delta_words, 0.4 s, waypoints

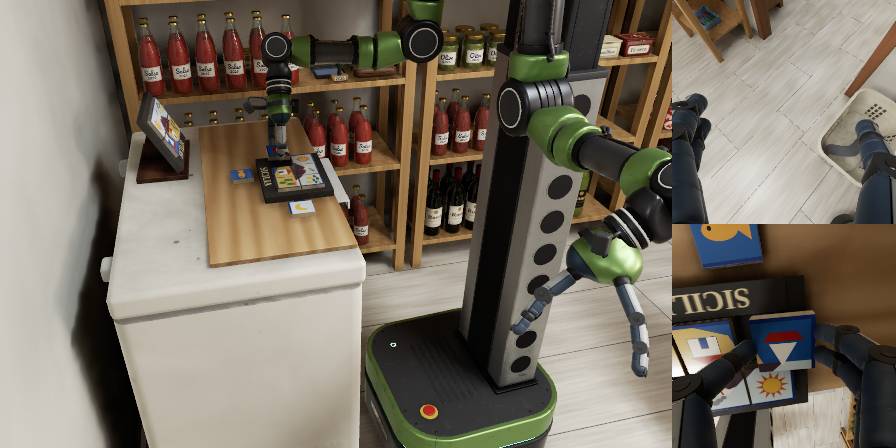R -150 622 1339, -9 99 9, -22 -11 97, 48, tips 0 -32 145, 12 33 147, -12 33 147. L 301 524 545, -38 67 -63, -78 13 61, 126, tips 0 75 145, 12 -74 147, -12 -74 147. Base. Camera 1536, 0 53 85, 100 1 0

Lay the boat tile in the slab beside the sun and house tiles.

R right 1 down 12 near 1 tipaway 0 close 15t500516496i500485497m500486497 L right 0 B500500500
